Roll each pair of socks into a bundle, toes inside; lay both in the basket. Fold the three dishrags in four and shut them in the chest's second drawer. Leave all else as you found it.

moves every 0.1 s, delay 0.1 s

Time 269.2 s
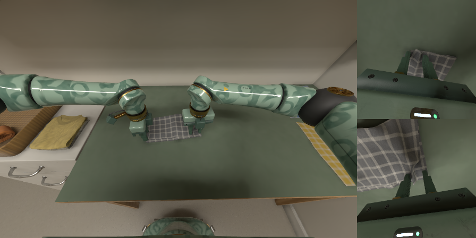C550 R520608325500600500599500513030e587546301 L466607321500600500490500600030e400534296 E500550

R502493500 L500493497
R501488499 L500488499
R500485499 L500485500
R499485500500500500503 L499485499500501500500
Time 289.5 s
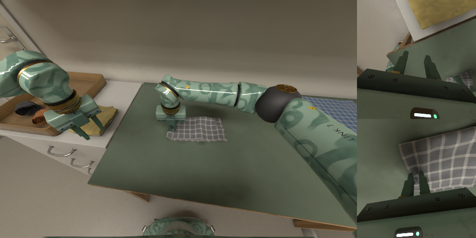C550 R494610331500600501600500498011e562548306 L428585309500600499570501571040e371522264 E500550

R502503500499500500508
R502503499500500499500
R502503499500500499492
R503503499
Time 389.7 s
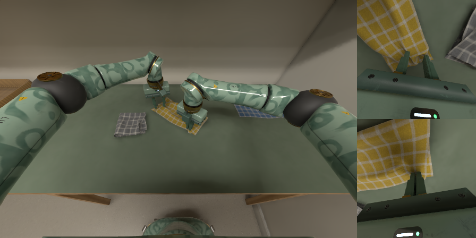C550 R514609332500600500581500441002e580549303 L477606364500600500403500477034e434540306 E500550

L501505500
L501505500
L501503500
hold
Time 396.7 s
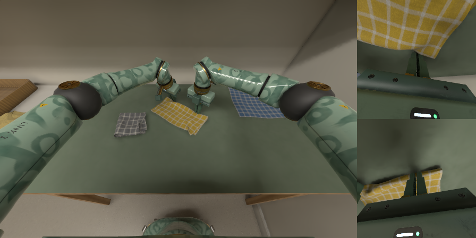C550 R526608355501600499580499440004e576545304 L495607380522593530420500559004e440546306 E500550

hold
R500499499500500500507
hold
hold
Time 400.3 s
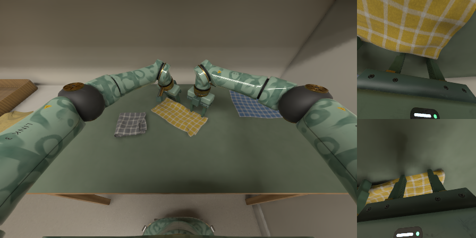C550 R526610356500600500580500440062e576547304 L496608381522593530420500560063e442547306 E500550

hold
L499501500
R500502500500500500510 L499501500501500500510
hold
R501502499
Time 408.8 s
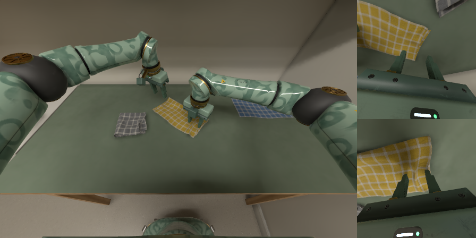C550 R520608337499600501581502441046e584547302 L479589368509599511420501560050e428531306 E500550

R500502497501501502500
R500501498
hold
hold
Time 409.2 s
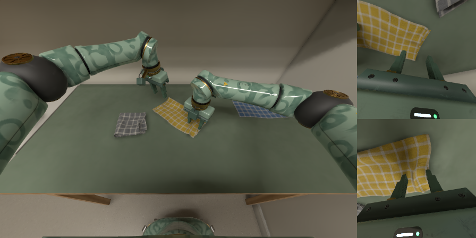C550 R520609336496600502580504440046e586548301 L479589368509599511420501560050e428531306 E500550

R500501499
R501502499
R501503499
R501503499
R500504499
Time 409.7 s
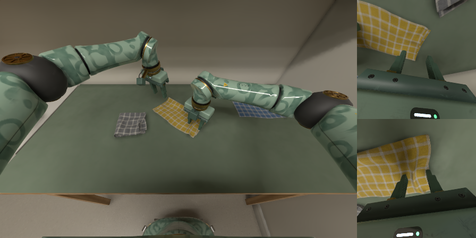C550 R521610336496600502580504440046e586549301 L479589368509599511420501560050e428531306 E500550

R500504499
hold
hold
hold
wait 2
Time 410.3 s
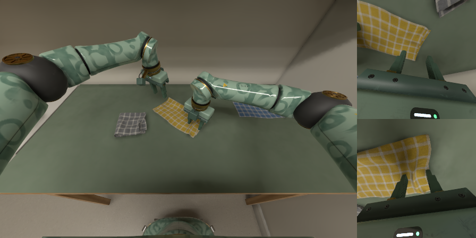C550 R521610336497600502580504440046e586549301 L479590368509599511420501560050e428531306 E500550

R500503499
R500503499500500500496
hold
R499503500500500501492
R498503501
R498503501500500501487
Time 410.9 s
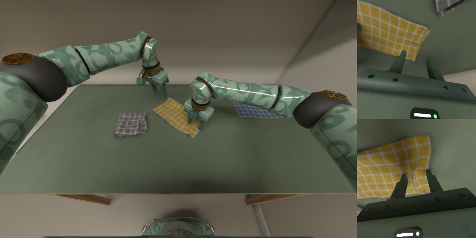C550 R521610336497600502580504440046e586549301 L479589368509599511420501560050e428531306 E500550

R497503501
R497503502501500500495
R497503502
R497502502501500501495
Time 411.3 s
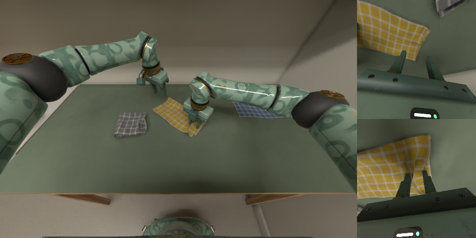C550 R520610337497600502580504440029e585549302 L479589368509599511420501560050e428531306 E500550

R497502502
R497503502500500501496
R497503502
R497503502500499500495
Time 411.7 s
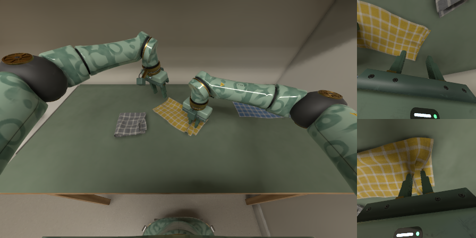C550 R519610337497600502580504440021e584549302 L479589368509599511420501560050e428531306 E500550

R497502502
R497503501501500501495
R496503501
R497503501500500500496
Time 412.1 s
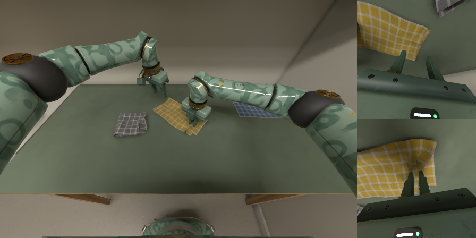C550 R518610338497600503580504440013e583549302 L479589368509599511420501560050e428531306 E500550

R496503502
R496503502500500501497
R497503502
R498503501
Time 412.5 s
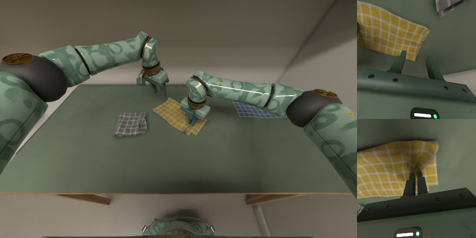C550 R517610338497600502580504440007e582549302 L479589368509599511420501560050e428531306 E500550

R497503502
R497503502
hold
R498503501
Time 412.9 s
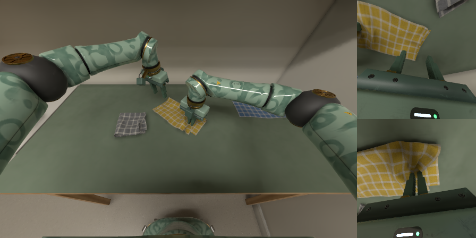C550 R516610339496600502580504440007e581549303 L479589368509599511420501560050e428531306 E500550

hold
hold
hold
R499499500
R499495500
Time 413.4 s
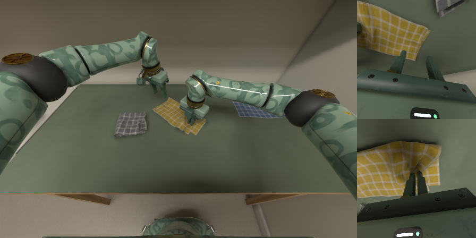C550 R516610339496600503580505440006e581549303 L479589368509599511420501560050e428531306 E500550

R499492500500499499500
R499489500499499498500
R498487500499500498495
R498486500499500498500
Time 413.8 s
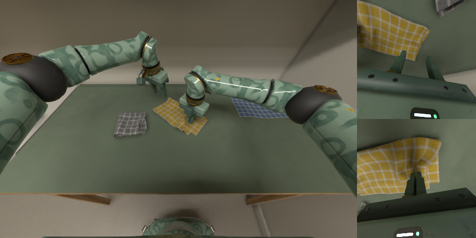C550 R516606339498600502580503441002e580547303 L479589368509599511420501560050e428531306 E500550

R499487501499500498500
R499488501
R499492500499500499500
hold
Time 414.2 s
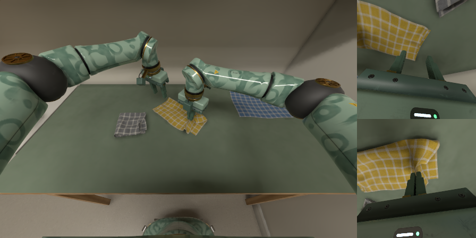C550 R515601340500600500580500441002e578543304 L479589368509599511420501560050e428531306 E500550

hold
hold
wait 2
R500506499501500501500
R500512499502500502500
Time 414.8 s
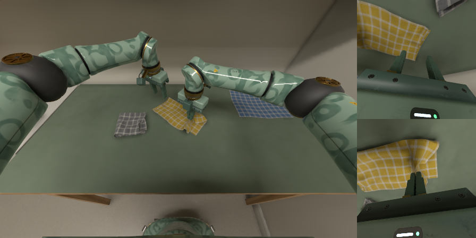C550 R515601340500600500581500441002e578542304 L479589368509599511420501560050e428531306 E500550

R501514499502500503500
R500513500502500503500
R500509500
hold
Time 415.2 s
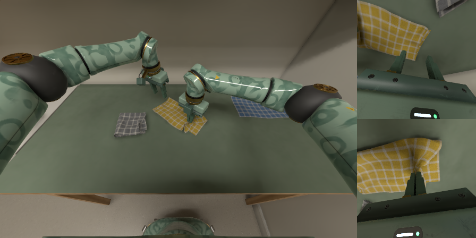C550 R515606340497600503581504441002e580546303 L479589368509599511420501560050e428531306 E500550

hold
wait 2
R502500498500500500510
R504500496500500500515
R505499496
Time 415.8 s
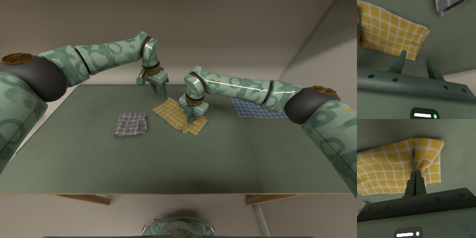C550 R516607340497600503580504441010e580547303 L479589368509599511420501560050e428531306 E500550

R504499496500500500508
R504499496
R504500496500500500509
R505499497
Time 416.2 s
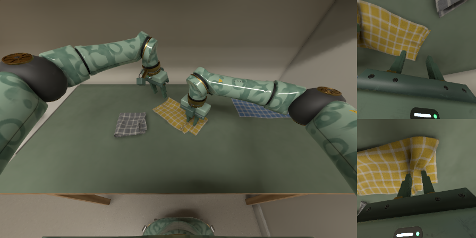C550 R517607338497600503580504441025e583547302 L479589368509599511420501560050e428531306 E500550

R504499497500500500508
R504499496
R504500496
hold
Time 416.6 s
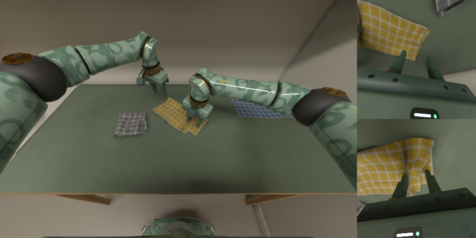C550 R519607337497600503580505441042e585547302 L479589368509599511420501560050e428531306 E500550

R501499499
hold
hold
hold
R499500499500492500500
